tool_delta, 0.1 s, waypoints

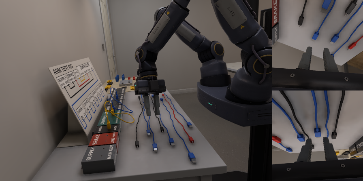R 33 323 1166, 0 74 67, -100 0 0, 25. L 37 248 618, 1 92 -39, 94 12 33, 25. Base. Camera 371, -3 25 97, 99 10 0

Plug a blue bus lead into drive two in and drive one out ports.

R500500499 L495494527504485517500
